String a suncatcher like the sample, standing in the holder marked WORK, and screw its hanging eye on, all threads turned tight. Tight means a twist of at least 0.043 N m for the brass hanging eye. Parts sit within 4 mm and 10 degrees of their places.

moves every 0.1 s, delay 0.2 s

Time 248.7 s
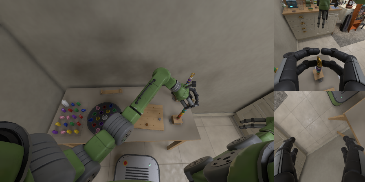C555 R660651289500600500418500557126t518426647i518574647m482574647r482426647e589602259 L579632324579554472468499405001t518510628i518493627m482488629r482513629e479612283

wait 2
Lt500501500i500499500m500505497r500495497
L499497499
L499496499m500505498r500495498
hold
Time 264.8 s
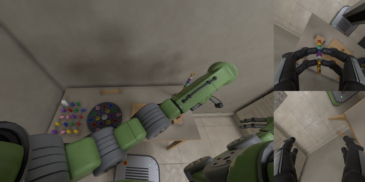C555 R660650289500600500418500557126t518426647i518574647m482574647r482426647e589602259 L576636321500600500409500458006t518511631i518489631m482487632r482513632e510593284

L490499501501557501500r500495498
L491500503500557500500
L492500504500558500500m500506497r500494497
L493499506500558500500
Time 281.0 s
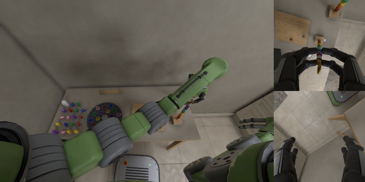C555 R660652289500600500418500557126t518426647i518574647m482574647r482426647e589602259 L574638330500600500600500499006t518511631i518489630m482488631r482512631e513600290

Lm500498497r500502497
Lm500498499r500502499
Lm500497500r500502500
L498499498500497500500m500496502r500503502
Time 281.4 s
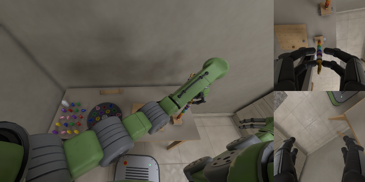C555 R660652289500600500418500557126t518426647i518574647m482574647r482426647e589602259 L575638330500600500599500485020t518518631i518482631m482486628r482515628e513600290

L496499498500484500500
L493499498500469500500m500498502r500502502
L491499497500455500500
L489499496500445500500
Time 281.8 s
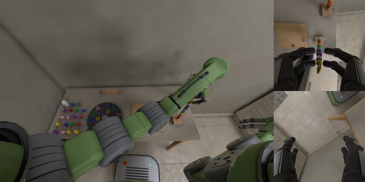C555 R660652289500600500418500557126t518426647i518574647m482574647r482426647e589602259 L574638330500600500600500502021t518519631i518482631m482482629r482518629e512601290

L490499494500441500500
L491499492500441500500
L494499490500441500500
L496500490500440500500
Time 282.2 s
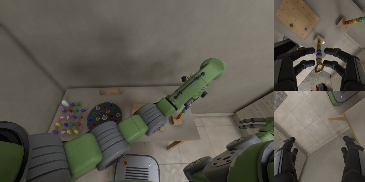C555 R660652289500600500418500557126t518426647i518574647m482574647r482426647e589602259 L571638329500600501575500566021t518519631i518482631m482482630r482518630e510601288

L498499490500440499500
L499499490500441499500
L501499490499441500500
L503499491499441500500
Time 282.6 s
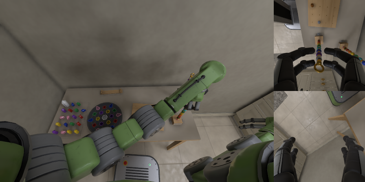C555 R660652289500600500418500557126t518426647i518574647m482574647r482426647e589602259 L570638325500600501484499599021t518519631i518482631m482482630r482518630e507599285

L505499493500441500500
L506499494500441499500
L507499495500441499500
L507499497500442500500
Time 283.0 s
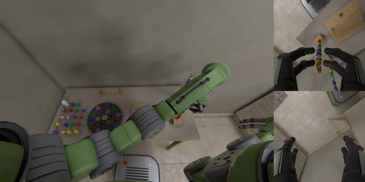C555 R660652289500600500418500557126t518426647i518574647m482574647r482426647e589602259 L572638322500600500413500550021t518519631i518482631m482482630r482518630e507593283

L506499499500450500500
L505498500500461499500e505494502
L502499500500478499500e503500502
hold
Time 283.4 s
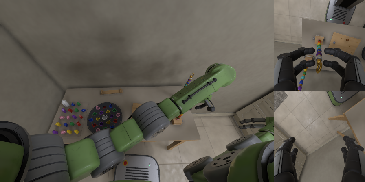C555 R660652289500600500418500557126t518426647i518574647m482574647r482426647e589602259 L575638321499600500404499473021t518519631i518482631m482482630r482518630e509587283

hold
L498499499500500500500
hold
hold
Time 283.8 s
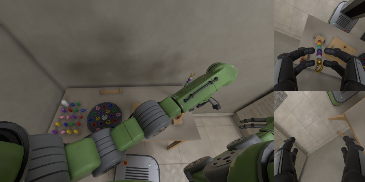C555 R660651289500600500418500557126t518426647i518574647m482574647r482426647e589602259 L576637321500600500408500461021t518519631i518482631m482482630r482518630e509586283

L499500498
Lt500496500i500503500m500502500r500498500
Lt500494500i500505500m500505500r500495500
hold
Lt500496500i500505500m500505500r500495500
